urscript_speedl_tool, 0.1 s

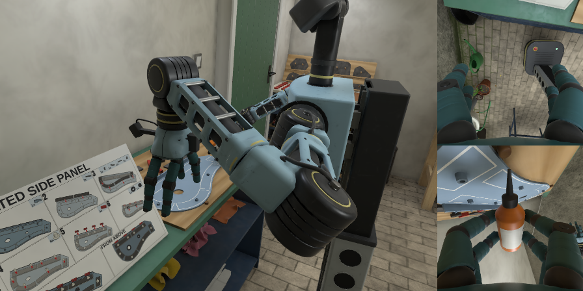R 24 525 1242, -59 42 -69, 64 -29 -71, 29, tips 19 -23 130, 19 23 131, -19 24 131, -19 -23 131. L -72 320 535, 0 100 0, 35 0 94, 112, tips 19 66 131, 19 -66 131, -19 -66 131, -19 66 131. Base. Camera 1444, 2 38 92, 100 -5 0

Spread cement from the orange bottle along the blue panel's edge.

speedl(in_tool([0.000, 0.000, 0.029, -0.01, 0.02, -0.63]), a=5) # right
rq_move(221) # right
set_thumb([0.000, 0.000, 0.000]) # right
set_index([0.000, 0.000, 0.000]) # right
set_middle([0.000, 0.000, 0.000]) # right
set_ring([0.000, 0.000, 0.000]) # right
speedl(in_tool([0.000, 0.000, 0.000, 0.00, 0.00, 0.00]), a=5) # left
rq_move(0) # left
set_thumb([0.000, 0.000, 0.000]) # left
set_index([0.000, 0.000, 0.000]) # left
set_middle([0.000, 0.000, 0.000]) # left
set_ring([0.000, 0.000, 0.000]) # left
set_base([0.000, 0.000, 0.00])
